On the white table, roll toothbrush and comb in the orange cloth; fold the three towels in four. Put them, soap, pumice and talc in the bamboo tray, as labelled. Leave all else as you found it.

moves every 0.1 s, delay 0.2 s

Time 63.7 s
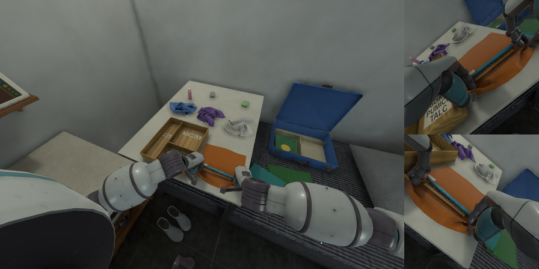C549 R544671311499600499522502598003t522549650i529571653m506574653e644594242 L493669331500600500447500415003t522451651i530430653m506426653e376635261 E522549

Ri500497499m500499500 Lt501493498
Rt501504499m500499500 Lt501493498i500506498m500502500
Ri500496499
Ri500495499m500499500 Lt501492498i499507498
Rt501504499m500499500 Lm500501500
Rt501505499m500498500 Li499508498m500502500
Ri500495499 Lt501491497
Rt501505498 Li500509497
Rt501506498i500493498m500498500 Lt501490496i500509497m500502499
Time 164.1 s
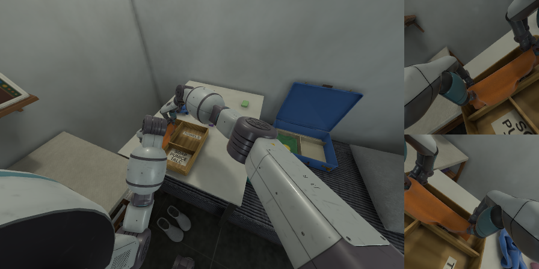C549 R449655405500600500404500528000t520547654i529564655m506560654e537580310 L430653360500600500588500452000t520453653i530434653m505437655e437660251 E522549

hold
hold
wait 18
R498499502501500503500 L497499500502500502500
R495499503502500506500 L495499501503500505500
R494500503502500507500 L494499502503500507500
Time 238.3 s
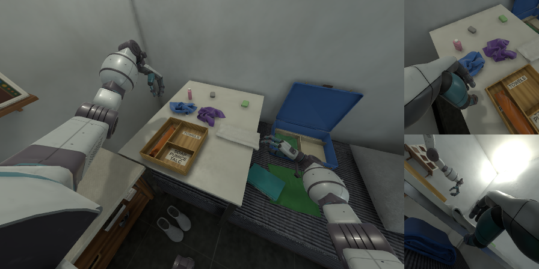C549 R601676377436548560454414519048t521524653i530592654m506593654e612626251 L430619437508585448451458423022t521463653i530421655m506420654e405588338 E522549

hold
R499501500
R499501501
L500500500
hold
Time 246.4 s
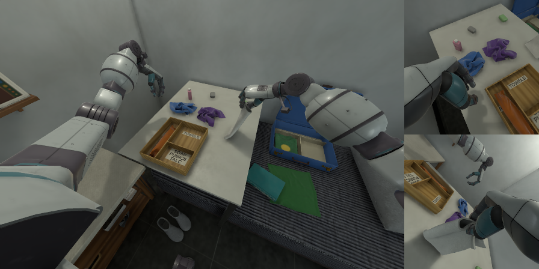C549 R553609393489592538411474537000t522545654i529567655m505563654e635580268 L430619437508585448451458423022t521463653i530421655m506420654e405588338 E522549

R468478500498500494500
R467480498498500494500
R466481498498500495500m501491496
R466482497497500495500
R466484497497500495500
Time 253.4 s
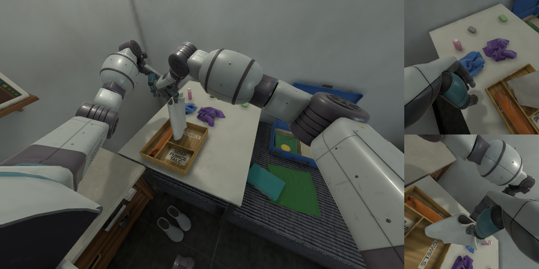C549 R463603391513595528408501539000t522545654i529567655m505562654e578561310 L430619437508585449451458423022t521463653i530421655m506420654e405588338 E522549

R505514497e508507496
R508511497501500502500e512506495
R510509496501500502500
R512507495501500503500
R513506494501500503500
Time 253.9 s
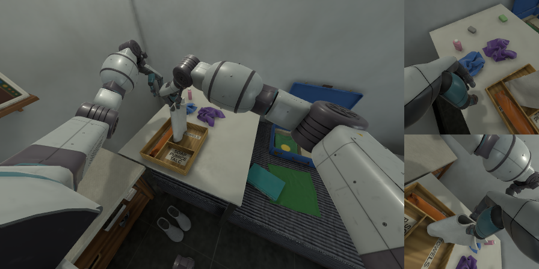C549 R466611390510595530408498538000t522545654i529567655m505562654e582567308 L430619437508585449451458423022t521463653i530421655m506420654e405588338 E522549

R515507494501500503500
R515509494501500503500
R514511494
R514512495500500502500
R514513494
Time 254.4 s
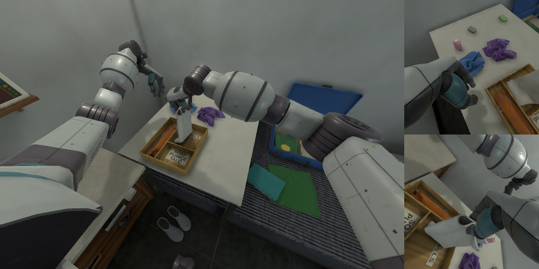C549 R473615387505595531408492538000t522545654i529567655m505563654e592573303 L430619437508585449451458423022t521463653i530421655m506420654e405588338 E522549

R515515494500500501500
R514514494501500501500
R514515494
R514516494
R514516494e513505491
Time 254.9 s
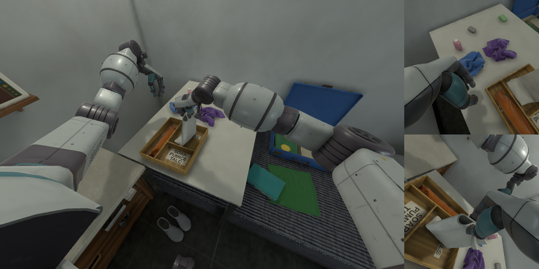C549 R480622384503595532408490538000t522545654i529567655m505563654e598578299 L430619437508585449451458423022t521463653i530421655m506420654e405588338 E522549

R514515494
R514516494
R514516494499500499500
R513516495
R513514496499500498500
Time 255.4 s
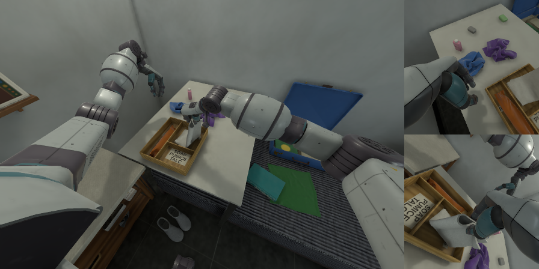C549 R487630381503595532408490538000t522545654i529567655m505563654e604582294 L430619437508585449451458423022t521463653i530421655m506420654e405588338 E522549

R512515495499500497500
R511514495499500497500
R511514495499500498500
R507509497
R503504499
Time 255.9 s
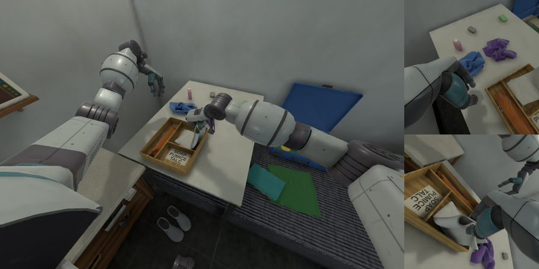C549 R494639378507595531408495538000t522545654i529567655m505563654e609585289 L430619437508585449451458423022t521463653i530421655m506420654e405588338 E522549

hold
hold
hold
hold
hold
hold
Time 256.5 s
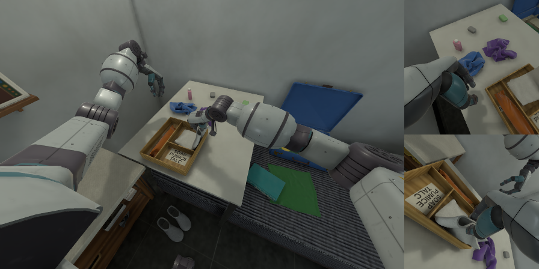C549 R495640378507595530408495538000t522545654i529567655m505563654e609585289 L430619437508585449451458423022t521463653i530421655m506420654e405588338 E522549

hold
hold
R492501504499500497500
R485503508497500494500
R480504509497500492500
R481505509497500492500e473489521
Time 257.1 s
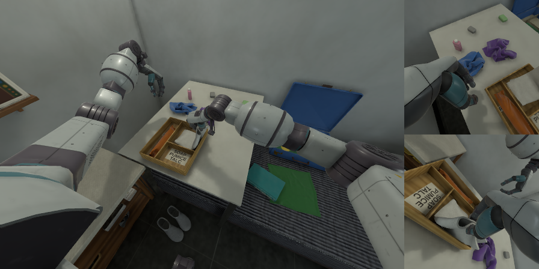C549 R493640379510595530408497538000t522545654i529567655m505563654e607585290 L429619437508585449451458423022t521463653i530421655m506420654e405588338 E522549

R482505509497500493500e473490519
R484507509497500494500e473493516
R484509508498500495500
R485511507498500495500
R485512507498500495500
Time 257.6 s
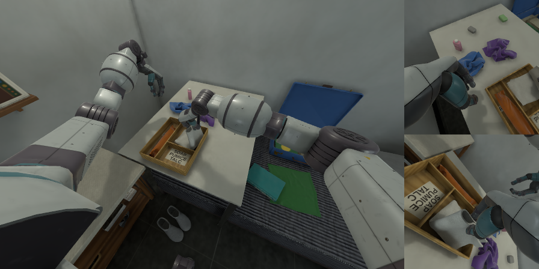C549 R484643384522595524408512538000t522545654i529567655m505562654e593580300 L430619437508585449451458423022t521463653i530421655m506420654e405588338 E522549

R486511507499500495500
R487512506499500496500
R488512506499500496500
R490512505499500496500
R490512504499500497500
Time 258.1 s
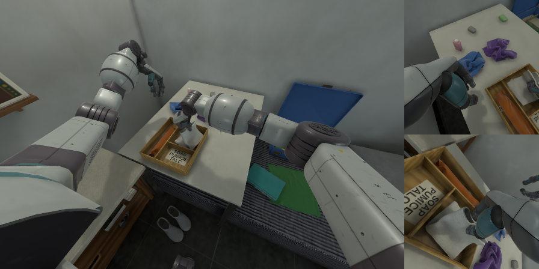C549 R477650387530593521410521537000t522545654i529567655m505562654e578580306 L430619437508585449451458423022t521463653i530421655m506420654e405588338 E522549

R491512504499500498500
R491512504
R492511504500500499500
R494511503500500498500
R495511502e491500502
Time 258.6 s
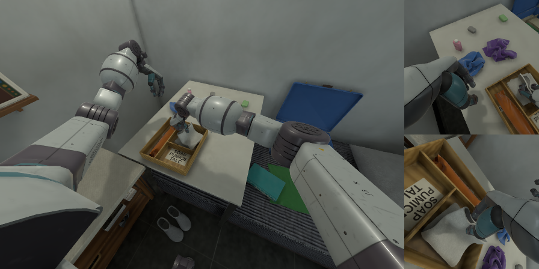C549 R472656389534592519410525537000t522545654i529566655m505562654e571582307 L430619437508585449451458423022t521463653i530421655m506420654e405588338 E522549

R495511501
R497510502
R497509502
R498506501
hold
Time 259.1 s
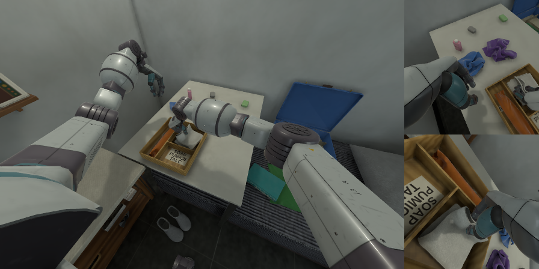C549 R470662390535592519411526537000t522545654i529566655m505562654e565584307 L430619437508585449451458423022t521463653i530421655m506420654e405588338 E522549

hold
hold
hold
R500499500t502532487i500479492m501493496
Rt501521492i500489495m501500498
R500499500t498503497i498505499m500511500
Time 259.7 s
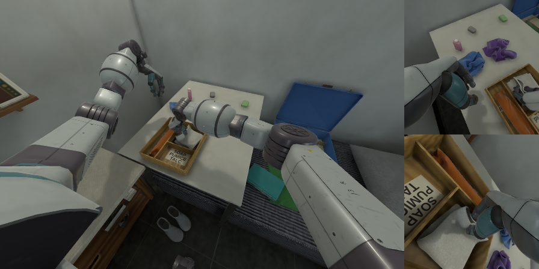C549 R470662390535592519411526537000t524545654i532566655m506562654e565584307 L429619437508585449451458423022t521463653i530421655m506420654e405588338 E522549

R500499500t498492499i494515500m500515500
R500498500t500489500i497513500m500515501
Rt501488501i498511500m500509501
R501499500t500496500i500504500m500503501
R501499500i501500500
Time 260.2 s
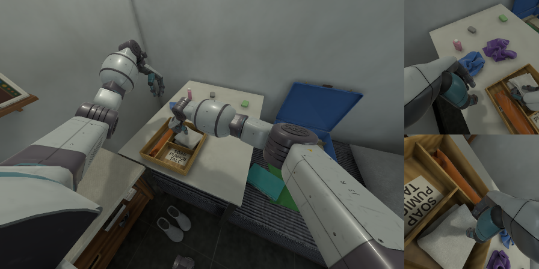C549 R470662390535592519411526537020t521538653i530578655m506579654e565584307 L430619437508585449451458423022t521463653i530421655m506420654e405588338 E522549

Ri501498500
R500499500t500501500m500499500
hold
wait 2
R499497500499500499500
R498493501499500498500
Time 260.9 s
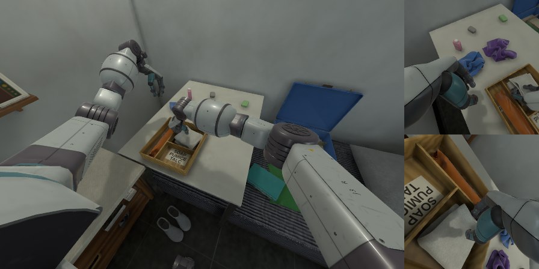C549 R470661390535592519411526537022t521537653i530579654m506579655e565583307 L430619437508585449451458423022t521463653i530421655m506420654e405588338 E522549

R497491501499500498500
R497492500499500497500
R497492501499500497500
R496491502499500498500
R495490503499500498500
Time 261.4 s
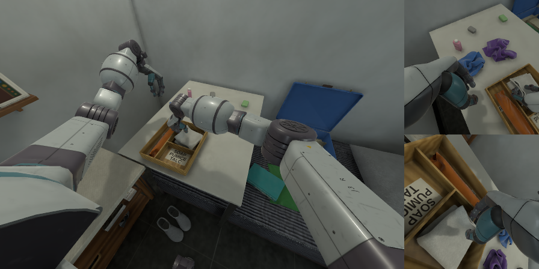C549 R469657391539590518412531536022t521537653i530579654m506579655e562580309 L430619437508585449451458423022t521463653i530421655m506420654e405588338 E522549

R493489503
R493489502
R494488502
R494485502500500501500
R494482502501500503500e502490502
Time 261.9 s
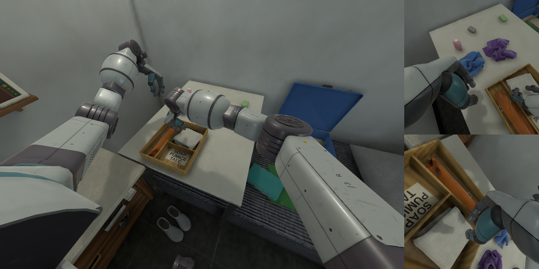C549 R466652392541590517413533536022t521537653i530579654m506579655e559578310 L430619437508585449451458423022t521463653i530421655m506420654e405588338 E522549

R495480502502500504500
R496477503503500505500
R496478502502500506500
R497480502502500506500
R498487501
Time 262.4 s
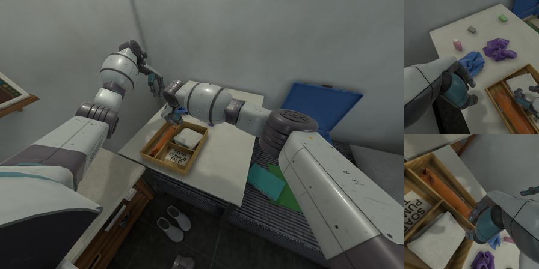C549 R463641393534592520410525537022t521537653i530579654m506579655e561574311 L430619437508585448451458423022t521463653i530421655m506420654e405588338 E522549

hold
hold
hold
R519492502501503506500
R538483503502505511500
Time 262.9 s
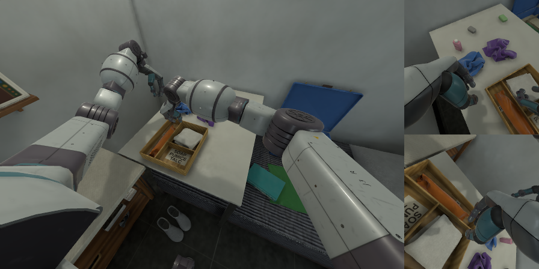C549 R462638394531593521410522537022t521537653i530579654m506579655e563573311 L430619437508585449451458423022t521463653i530421655m506420654e405588338 E522549

R550479505502506514500e559506484
R548482504501505514500e554507482
R548487504501506513500e550510478
R547493503501507512500e547513476
R549498504502507511500e543514474
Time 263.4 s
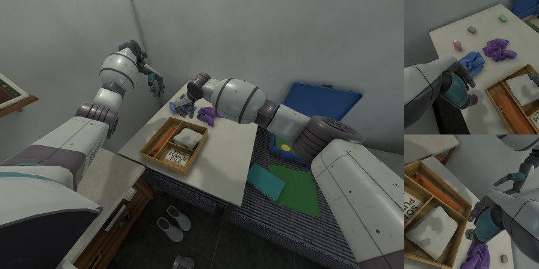C549 R481629395514597521411503545022t521537653i530579654m506579655e583575305 L429619437508585449451458423022t521463653i530421655m506420654e405588338 E522549

R550504503501507510500e540517472
R551504504502507510500e537516472
R550506503501507511500e535516471
R550505503501507511500e532515470
R549504503502507510500e529513470
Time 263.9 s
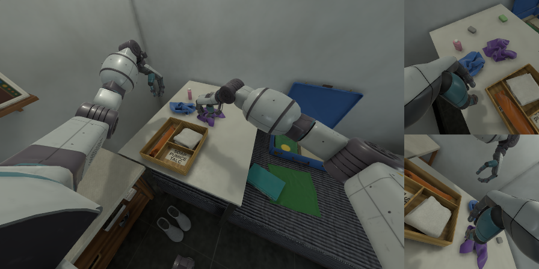C549 R509630398496597524420482557022t521537653i530579654m506579655e610585288 L429619437508585448451458423022t521463653i530421655m506420654e405588338 E522549

R548507503502506510500e526514470
R547512503503506510500e523517470
R545519503503507511500e519520469
R543523503504507511500
R542527502504506511500
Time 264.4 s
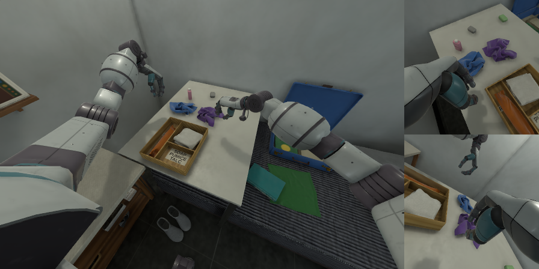C549 R533634400480594529432466565022t521537653i530579654m506579655e623593273 L430619437508585449451458423022t521463653i530421655m506420654e405588338 E522549

R539527502504506510500
R524517502503504506500
R508506501502502502500
R499500501
hold
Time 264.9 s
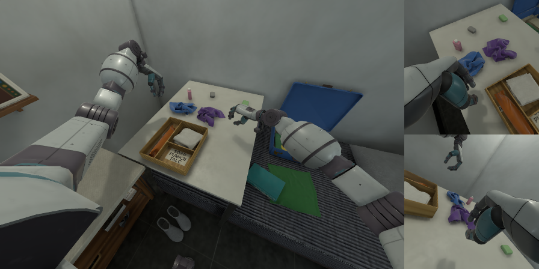C549 R548644401470588536444453568022t521537653i530579654m506579655e626602262 L429619437508585449451458423022t521463653i530421655m506420654e405588338 E522549

hold
hold
R492509506504500503500t500496500i500504500m500504500
R483518512507500506500t500493500i500507500m500507500
R477525515509500508500
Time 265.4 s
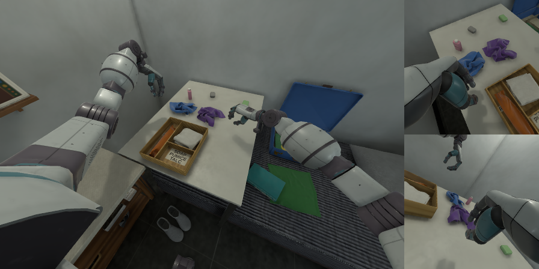C549 R548644402470588537444453568022t521537653i530579654m506579655e626603262 L430619437508585449451458423022t521463653i530421655m506420654e405588338 E522549

R477522517510500508500
R478523516510500508500
R479522516510500507500
R479522515509501507500
R479521515509501507500
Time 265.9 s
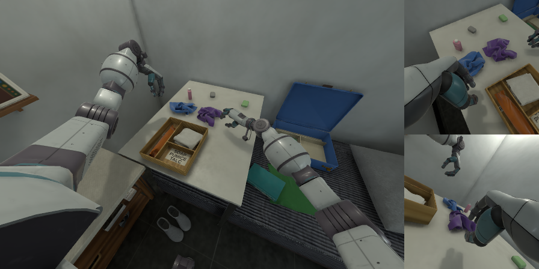C549 R536655410458576550452435558036t521530653i530586654m506586655e608621262 L430619437508585449451458423022t521463653i530421655m506420654e405588338 E522549

R481519514507501505500
R483515513505501503500
R486509511e477501511
R487507509501500500500e485497510
R489504509e489496510
